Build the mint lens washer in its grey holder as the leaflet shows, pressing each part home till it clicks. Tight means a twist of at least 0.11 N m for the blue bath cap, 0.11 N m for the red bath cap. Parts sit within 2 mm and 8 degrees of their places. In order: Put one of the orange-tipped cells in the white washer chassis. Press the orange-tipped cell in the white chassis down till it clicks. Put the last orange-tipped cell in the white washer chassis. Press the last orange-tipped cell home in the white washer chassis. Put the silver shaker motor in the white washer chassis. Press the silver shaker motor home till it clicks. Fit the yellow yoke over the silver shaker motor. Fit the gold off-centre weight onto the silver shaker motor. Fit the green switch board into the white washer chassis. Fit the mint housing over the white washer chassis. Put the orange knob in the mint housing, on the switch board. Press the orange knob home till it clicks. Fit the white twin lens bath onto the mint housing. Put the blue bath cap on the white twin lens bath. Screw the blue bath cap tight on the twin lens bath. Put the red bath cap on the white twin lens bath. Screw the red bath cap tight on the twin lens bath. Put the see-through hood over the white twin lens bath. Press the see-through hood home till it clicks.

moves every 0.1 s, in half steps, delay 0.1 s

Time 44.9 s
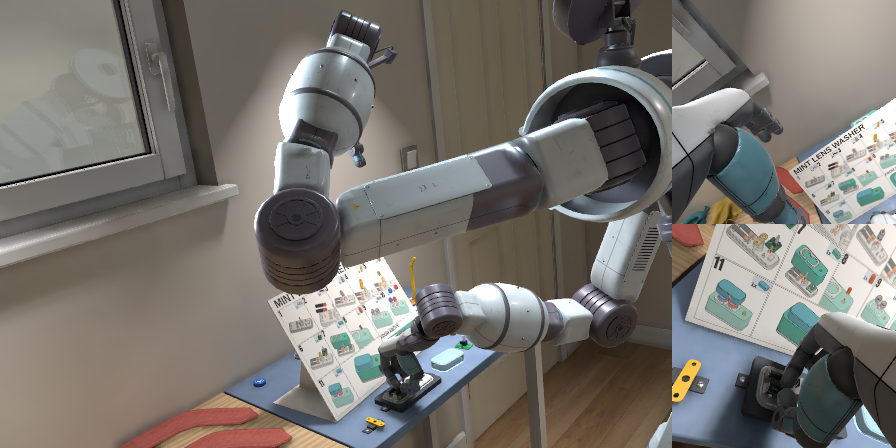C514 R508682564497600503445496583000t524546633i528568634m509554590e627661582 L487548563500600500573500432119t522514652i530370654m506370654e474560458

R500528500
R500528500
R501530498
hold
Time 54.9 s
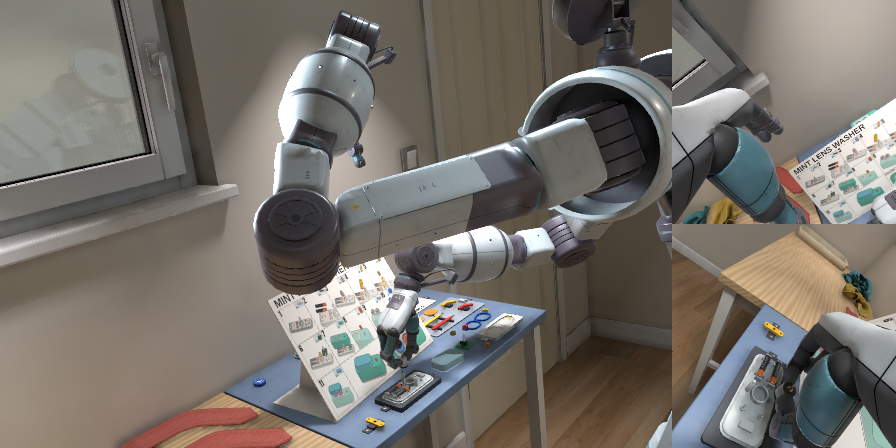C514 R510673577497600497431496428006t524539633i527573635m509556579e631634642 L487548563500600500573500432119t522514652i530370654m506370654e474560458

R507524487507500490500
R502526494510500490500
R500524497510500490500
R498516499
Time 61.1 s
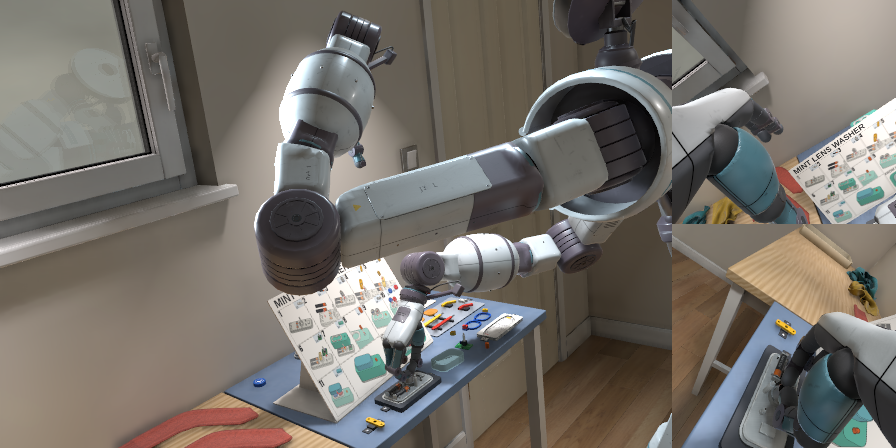C514 R512680574497600497430496428000t524548631i528569633m509554584e633637640 L487548563500600500573500432119t522514652i530370654m506370654e474560458

R499504502t501499499i501501499m500500503
Rt500498499
R500502500i500502500
Rt500497500
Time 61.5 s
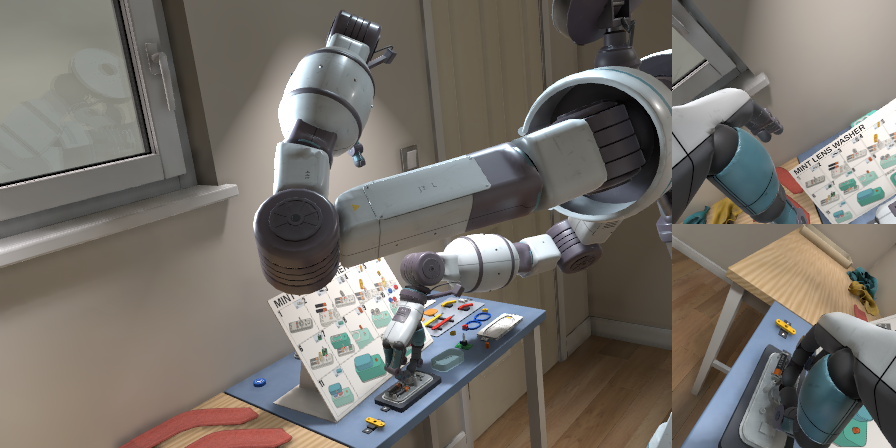C514 R512680574497600497430496428000t524546630i529570632m509554586e633637640 L487548563500600500573500432119t522514652i530370654m506370654e474560458

Rt500496500i499506500
Ri499506500
hold
Rt500497502i499503502m500500503
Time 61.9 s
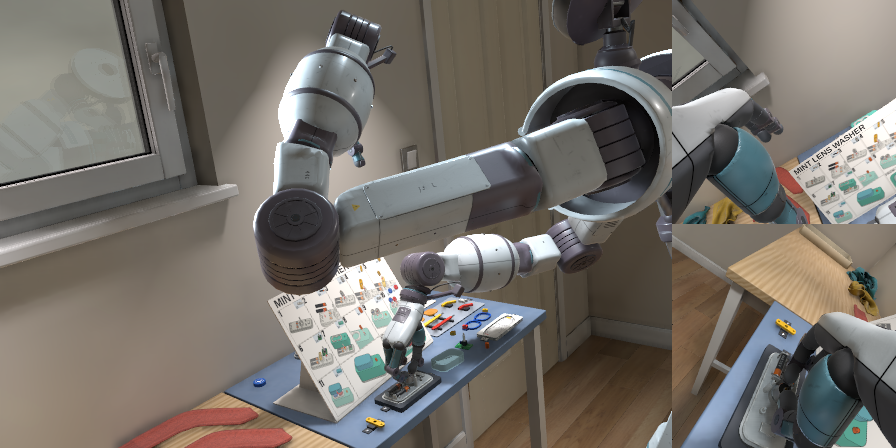C514 R512680574497600497430496428002t524542630i528575632m509554586e633637640 L487548563500600500573500432119t522514652i530370654m506370654e474560458

Rt500496503m500500505
Rt500496503i499502502
R500488500t500496502
R500464500t501496502e492486514
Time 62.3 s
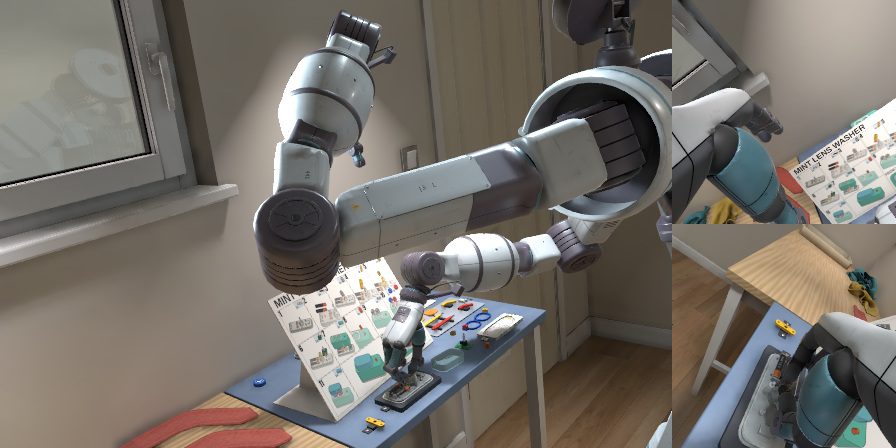C514 R512680574497600497430496428006t524540632i527578634m509554591e633637640 L487548563500600500573500432119t522514652i530370654m506370654e474560458

R498432499500506500500t500497501m500500501
R496404495500512500500t500499501i500501501
R494398488500526500500t500497500i500504501m500500501
R487410481501542498500t500494500i499507500m500500501
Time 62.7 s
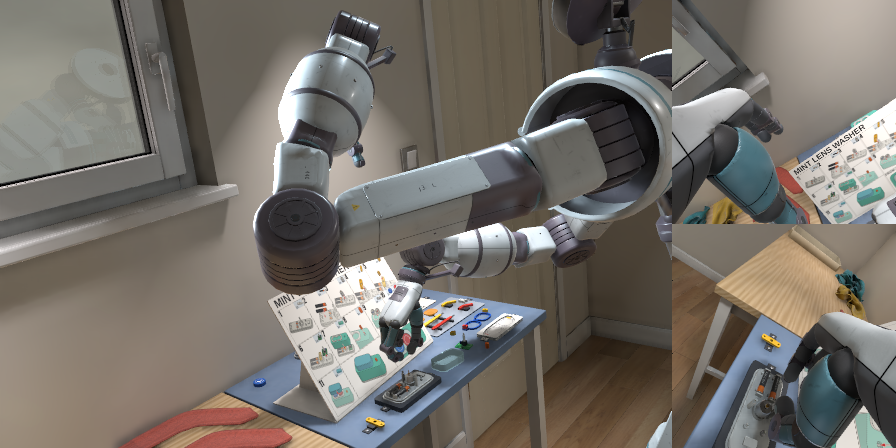C514 R511664573496600497426496433010t524536633i526579635m509554592e630634643 L487548564500600500573500432119t522514652i530370654m506370654e474560458

R481438472501558498500t500491501i499509500
R475464462501572498500t500489501i498510500
R474490457500582500500t499490504i498509504
R475510452502584501500
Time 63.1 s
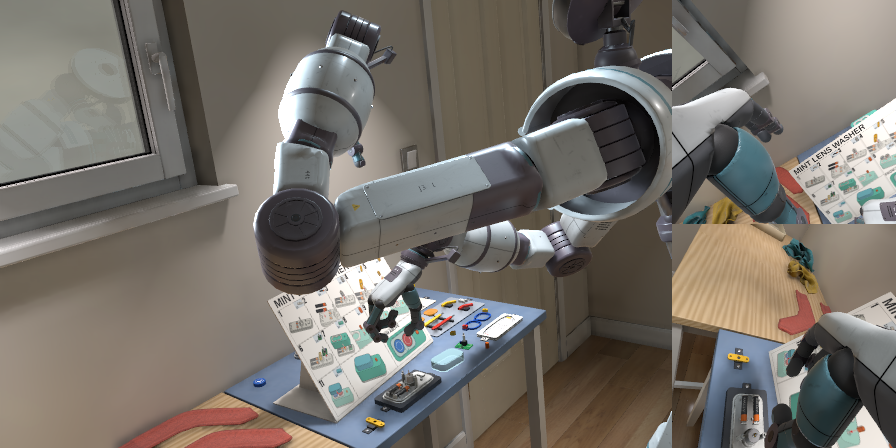C514 R507652568497600498404497471026t524526634i525590635m509554593e625637636 L487548564500600500573500432119t522514652i530370654m506370654e474560458

R476532451503582500500
R477548449503578500500
R477562446503574500500
R475568445504570501500
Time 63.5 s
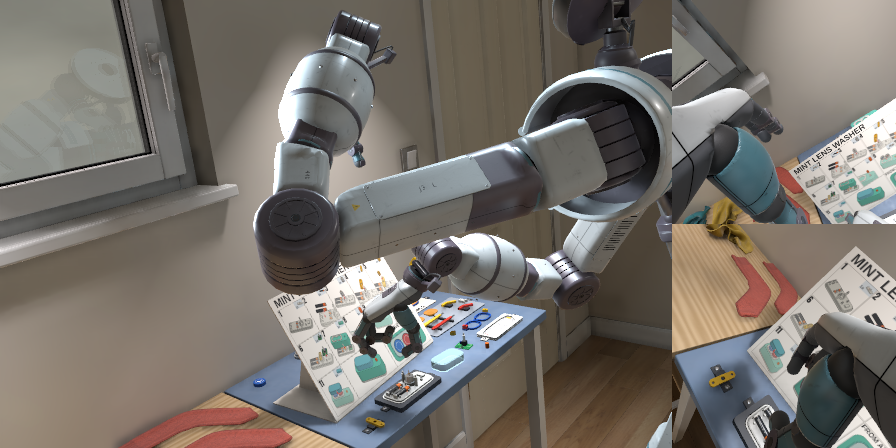C514 R502659558497600499404497528033t523521637i524594639m509554593e619649613 L487548563500600500573500432119t522514652i530370654m506370654e474560458

R477574446504564501500e468518398
R479574450503558500500e455498436
R481568462503548500500e452486468
R485556472503534500500e459484485
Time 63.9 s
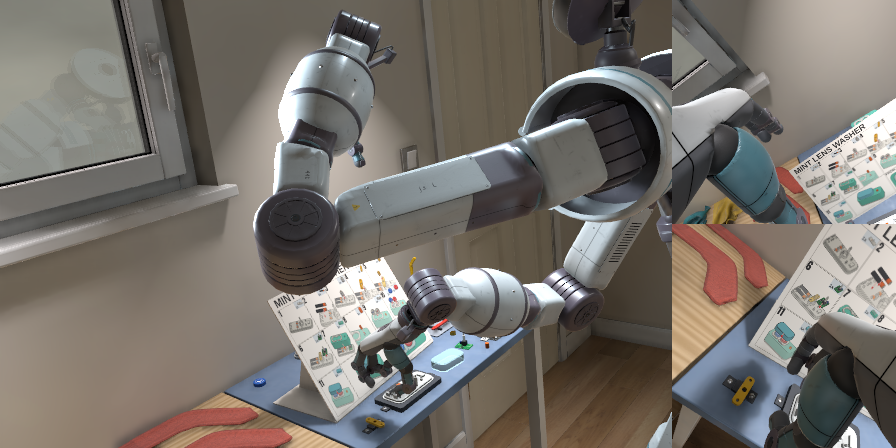C514 R498673548498600501425497566033t523521637i524594639m509554593e613653593 L487548563500600500573500432119t522514652i530370654m506370654e474560458

R491538486501520498500e474486496
R497518493500508500500e490494500
R501504498
hold
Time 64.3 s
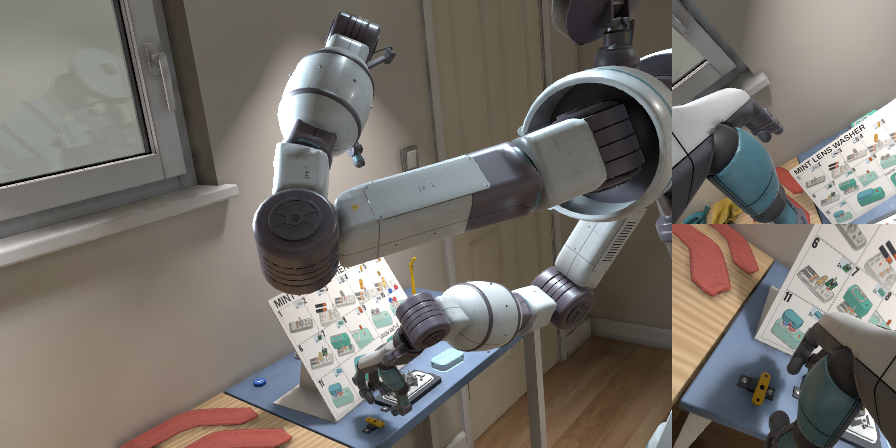C514 R496680545498600502434497575033t523521637i524594639m509554593e607651590 L487548563500600500573500432119t522514652i530370654m506370654e474560458

hold
hold
R489504495e488492503
R480508490e475484507
